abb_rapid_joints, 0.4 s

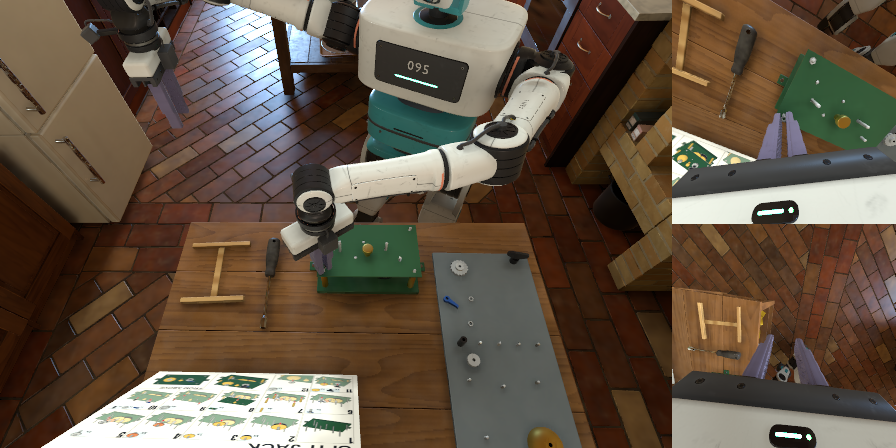R joints 132 62 -112 81 -74 108 -101, 450 -441 280, 0 0 -100, -88 -48 0, 40. L joints 99 -1 -100 53 -77 87 -64, 552 -13 114, 0 0 -100, -89 46 0, 9. Torso joints 372. Base. Camera 844 210 812, -47 -30 -83, -49 87 -3
T_ROB_R: MoveAbsJ [132.0,62.4,-112.1,80.7,-73.9,108.4,-101.1], vmax, fine, tool0;
T_ROB_R: g_MoveTo 39.9;
T_ROB_L: MoveAbsJ [99.0,-1.3,-100.1,52.9,-76.7,87.5,-64.2], vmax, fine, tool0;
T_ROB_L: g_MoveTo 9.0;
Set_torso [372.2];
Set_base [0.0,0.0,0.0];

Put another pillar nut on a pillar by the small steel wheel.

T_ROB_L: MoveAbsJ [98.4,-1.3,-100.3,53.1,-77.0,86.9,-64.0], vmax, fine, tool0;
T_ROB_L: g_MoveTo 0.0;
